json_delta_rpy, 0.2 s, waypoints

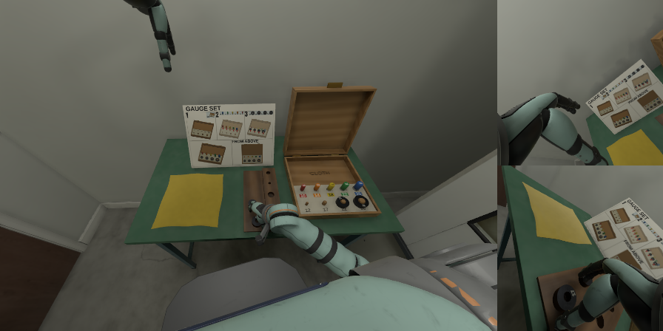R 312 -116 53, 0 0 -100, 95 30 0, 70, tips 13 -2 105, 18 80 106, 3 81 105. L 486 42 544, 0 0 -100, -100 0 0, 81, tips 13 10 103, 18 -89 104, 3 -90 105. Base. Head -14 49. Camera 75 -20 657, 63 -16 -76, -25 -97 0

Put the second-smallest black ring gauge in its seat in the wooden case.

{"right": {"position": {"x": 0.1, "y": 0.4, "z": -12.7}, "rotation": {"roll": 0.0, "pitch": 0.1, "yaw": 2.1}, "grip": 0.69, "thumb": {"thumb_x": 0.0, "thumb_y": 8.6, "thumb_z": 0.0}, "index": {"index_x": 0.0, "index_y": -9.2, "index_z": 0.0}, "middle": {"middle_x": 0.0, "middle_y": -10.2, "middle_z": 0.0}}, "left": {"position": {"x": 0.0, "y": -0.2, "z": 0.0}}}
